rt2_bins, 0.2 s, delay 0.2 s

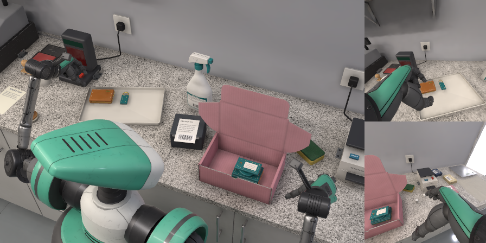R 421 -381 228, 25 51 -82, 91 -42 1, 96, tips 15 -12 123, 21 106 124, 4 106 125, -13 107 122, -28 104 102. L 416 501 225, 38 -32 -86, -77 -63 -10, 26, tips 15 -18 124, 15 -75 125, 6 -44 74, -10 -40 66, -22 -39 59. Base. Camera -370 -586 1295, 54 44 -72, 59 -81 -5

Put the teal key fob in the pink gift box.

0 128 128 128 128 128 128 0 128 128 128 128 128 128 128 128 128 128 128 128 128 128 128 137 126 119 137 129 102 196 128 130 128 128 126 128 128 128 128 127 128 129 128 128 128 128 128 128
